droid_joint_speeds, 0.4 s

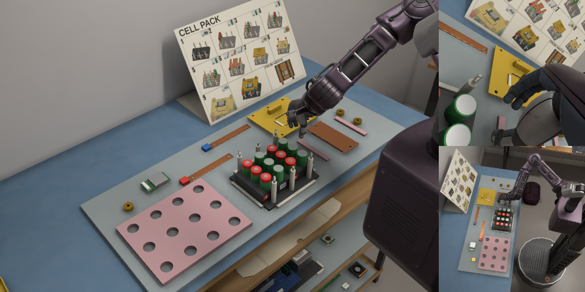R joints 118 28 -136 121 55 -64 119, 493 -112 965, 2 -2 -100, 96 -27 2, 33, tips 13 16 105, 20 62 106, 5 62 105, -8 34 55, -18 33 50. Torso joints 677. Base. Camera -198 542 1708, 66 -39 -65, -54 -84 -4

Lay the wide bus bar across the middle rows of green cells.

[-0.15, 0.51, 0.11, 0.04, -0.30, 0.37, -0.88, 0.58, 0.000, 0.000, 0.000, 0.000, 0.000, 0.000, 0.000, 0.000, 0.000, 0.000, 0.000, 0.000, 0.000, 0.000, 0.000, 0.004, 0.000, 0.000, 0.000]
